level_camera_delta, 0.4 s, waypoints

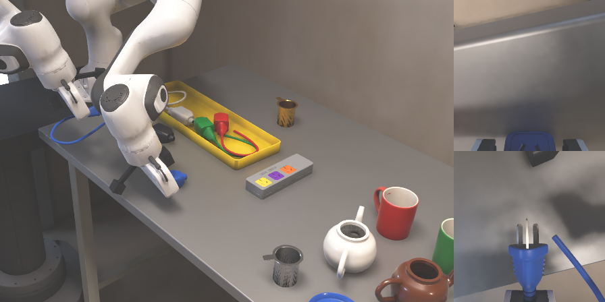R -345 738 1354, 32 93 17, 48 0 -88, 10. L -126 841 1194, 31 93 20, -52 0 85, 58. Camera 861, 2 53 85, 100 -4 0

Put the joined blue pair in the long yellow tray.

R500500500500500500490 L519502511473499544500
